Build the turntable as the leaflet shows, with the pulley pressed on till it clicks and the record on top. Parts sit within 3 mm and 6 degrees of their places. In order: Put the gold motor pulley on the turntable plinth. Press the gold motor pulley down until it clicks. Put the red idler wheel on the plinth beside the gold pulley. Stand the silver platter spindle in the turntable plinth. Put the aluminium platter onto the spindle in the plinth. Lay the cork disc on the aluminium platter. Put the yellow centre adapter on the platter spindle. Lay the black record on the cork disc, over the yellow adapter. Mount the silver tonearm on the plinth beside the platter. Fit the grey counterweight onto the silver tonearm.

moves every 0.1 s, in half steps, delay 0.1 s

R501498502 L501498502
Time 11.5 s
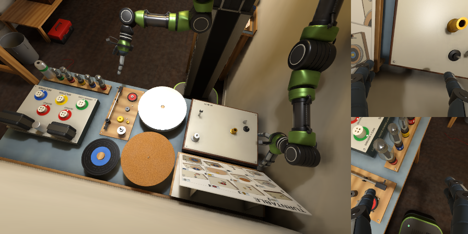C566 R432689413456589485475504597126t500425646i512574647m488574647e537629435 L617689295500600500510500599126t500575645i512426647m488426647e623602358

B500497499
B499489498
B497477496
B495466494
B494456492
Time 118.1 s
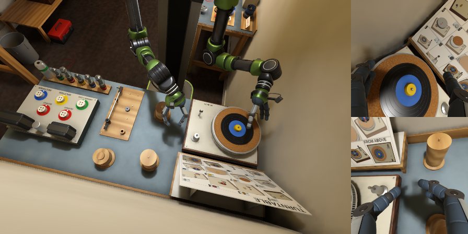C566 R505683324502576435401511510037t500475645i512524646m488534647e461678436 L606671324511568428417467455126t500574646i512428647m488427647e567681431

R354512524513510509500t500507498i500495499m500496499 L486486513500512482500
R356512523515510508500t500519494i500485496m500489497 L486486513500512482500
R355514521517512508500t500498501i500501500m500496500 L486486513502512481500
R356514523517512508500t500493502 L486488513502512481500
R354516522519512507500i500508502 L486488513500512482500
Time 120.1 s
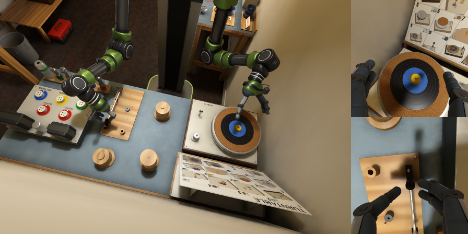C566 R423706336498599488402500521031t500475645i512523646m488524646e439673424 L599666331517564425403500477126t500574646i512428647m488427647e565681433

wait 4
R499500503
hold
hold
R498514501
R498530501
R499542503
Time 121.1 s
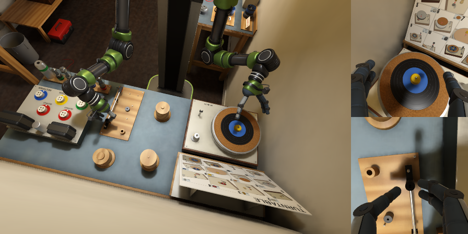C566 R423708336498599488402500521031t500475645i512523646m488524646e439673424 L599666331517564425403500477126t500574646i512428647m488427647e565681433

R499540503
R499528503
hold
R501504502
Rt500503500i500496500m500496500
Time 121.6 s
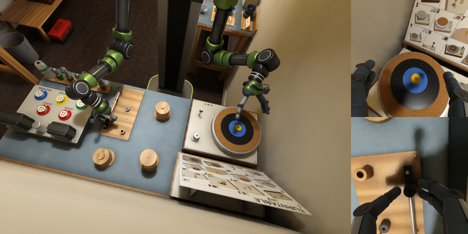C566 R423714336498599488402500521031t500475645i512523646m488524646e439674425 L599666331517564425403500477126t500574646i512428647m488427647e565681433

R501500502t500504500m500495500
Rt500504500i500495500
Rt500504500i500495500m500495500
Rt500504500i500495500m500495500
Rt500504500i500495500m500495500
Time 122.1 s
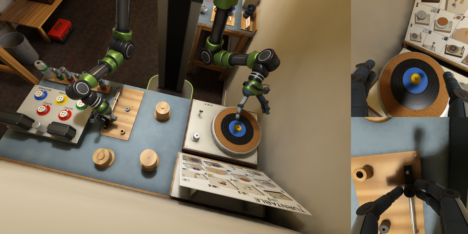C566 R423714336498599488402500521019t500481645i512517646m488517647e439674425 L599666331517564425403500477126t500574646i512428647m488427647e565681433

Rt500504500i500495500m500495500
Rt500499500i500495500m500495500
Rt500503499i500498499m500498499
Rt500511496i500493497m500493497
Rt500520491i500488494m500488494
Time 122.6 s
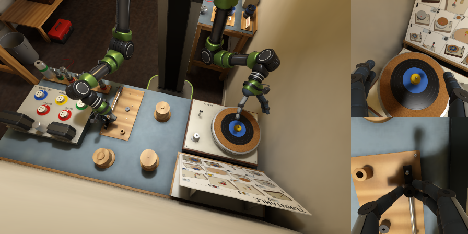C566 R423714336498599488402500521014t500483645i512514646m488514646e439674425 L599666331517564425403500477126t500574646i512428647m488427647e565681433

Rt500521490i500485493m500485493
R501496502
R499484503t500518492i500484494m500485494
R499470503
R498462501
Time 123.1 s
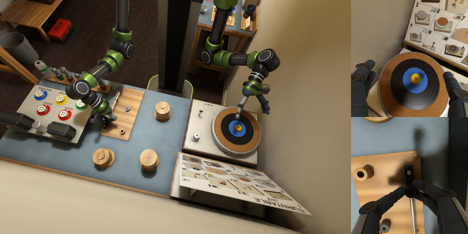C566 R423712336498599488402500521011t500485644i512513646m488513646e439673425 L599666331517564425403500477126t500574646i512428647m488427647e565681433

R500462500
R501472502
hold
hold
hold
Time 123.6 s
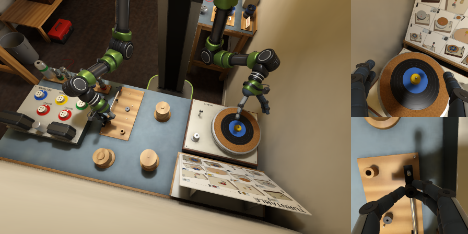C566 R423707336498599488402500521011t500485644i512513646m488514646e439673424 L599666331517564425403500477126t500574646i512428647m488427647e565681433

hold
R509484500
R522468496503500501500
R549452491
R573444486504500503500
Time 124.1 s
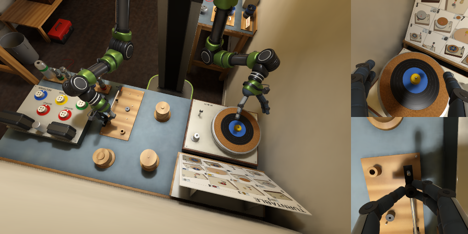C566 R426704335497599488402500521011t500485644i512513646m488514646e440673423 L599666331517564425403500477126t500574646i512428647m488427647e565681433

R600444482
R618450478504500503500 L501500502
R630456477
R637462476504500500500
R637466476504500500500t500517493i500484493m500484493
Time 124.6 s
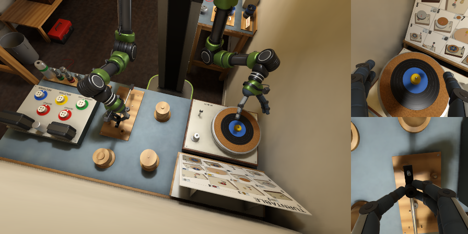C566 R449694331495599491402497521011t500485644i512513646m488514646e447671419 L599666331517564425403500477126t500574646i512428647m488427647e565681433

R637470476
R638472475503500501500
R638474475503502501500
R638474475504500503500
R638476475
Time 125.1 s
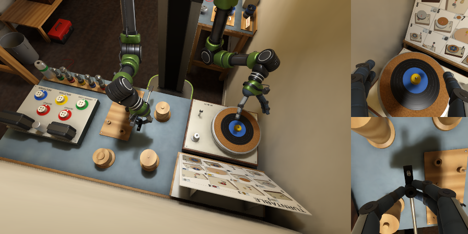C566 R476689325494600493402496521011t500485644i512513646m488513646e457668412 L599666331517564425403500477126t500574646i512428647m488427647e565681433

R638478475503500501500
R638478475503502501500
R637478478504502500500
R639478477
R638480475503500501500
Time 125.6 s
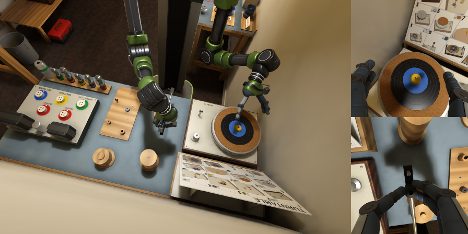C566 R504685320493600496403494522011t500485644i512513646m488513646e469661403 L599666331517564425403500477126t500574646i512428647m488427647e565681433

R638480475503500501500
R637482476503500501500
R635484477503500501500
R623492480503500501500
R607500483
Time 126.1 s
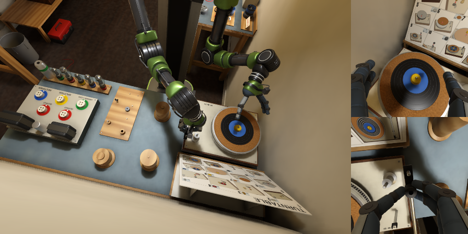C566 R532682314491600499403491522011t500485644i512513646m488513646e484648395 L599666331517564425403500477126t500574646i512428647m488427647e565681433

R572514488
R540522495
R513520500
hold
R499504503
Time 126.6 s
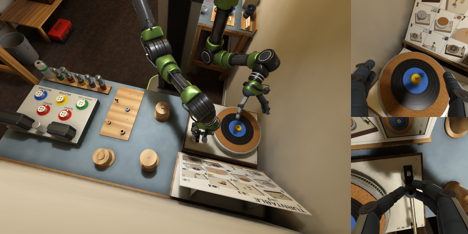C566 R541686313491600499403491522011t500485644i512513646m488513646e489643393 L599666331517564425403500477126t500574646i512428647m488427647e565681433

hold
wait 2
Rm500483492
hold
R497496504
hold
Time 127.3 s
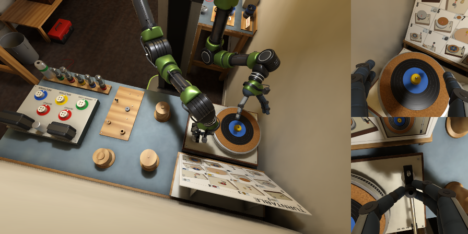C566 R541686313491600499403492522011t500485644i512513646m488513646e489643393 L599666331517564425403500477126t500574646i512428647m488427647e565681433

hold
R497498504
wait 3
R496502502504500500500
R496506502506500499500
R498510501
R499512503
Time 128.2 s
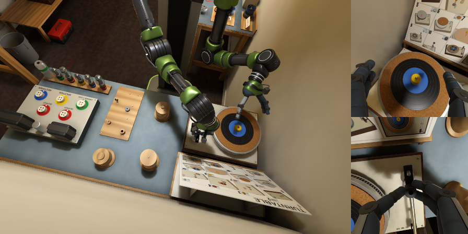C566 R541687313491600501403491522011t500485644i512513646m488513646e489642392 L599666331517564425403500477126t500574646i512428647m488427647e565681433

R499514503
R497512504
R497514504
R497514504
R497514504
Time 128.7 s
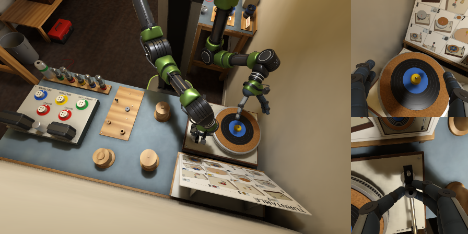C566 R541690313491600501403491522011t500485644i512513646m488513646e489642392 L599666331517564425403500477126t500574646i512428647m488427647e565681433

R497514504
R497512504
R497512504
R498510501
hold
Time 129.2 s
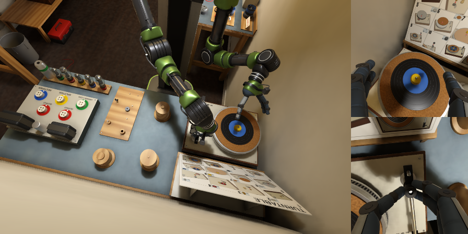C566 R541693313491600501403491522011t500485644i512513646m488513646e488643392 L599666331517564425403500477126t500574646i512428647m488427647e565681433

hold
hold
R497498504
hold
hold
Rt500513495i500488495m500487494
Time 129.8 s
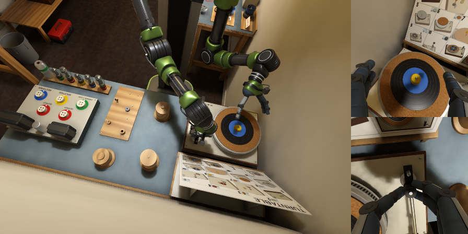C566 R541694313491600501403491522011t500485644i512513646m488513646e488643392 L599666331517564425403500477126t500574646i512428647m488427647e565681433

Rt500504499i500496499m500496499
Rt500499500i500501500m500501500
Rt500498500i500502500m500502500
Rt500498500i500503500m500503500
Rt500497500i500504500m500504500
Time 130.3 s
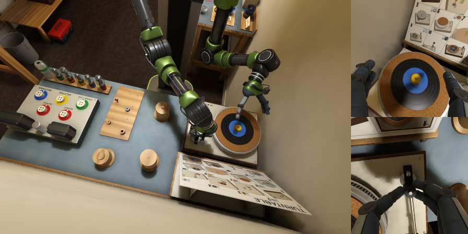C566 R541694313491600502403491522016t500482645i512515646m488515647e488643392 L599666331517564425403500477126t500574646i512428647m488427647e565681433

Rt500494500i500508500m500508500
Rm500506500
Rt500497500i500504500
Rt500499501
R499494503t500499501i500502501m500502500
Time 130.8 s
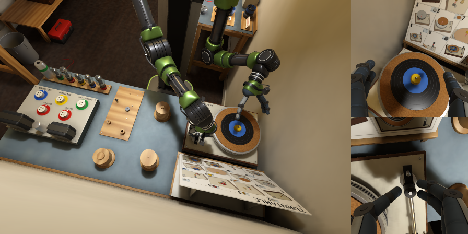C566 R541694313491600502403491522029t500476645i512522646m488522647e488643392 L599666331517564425403500477126t500574646i512428647m488427647e565681433

R499478503i500502500
R494460505497500499500t500497500i500503500m500503500
R472444515492496502500
R443440529486492502500i500502500
R409450547480488505500
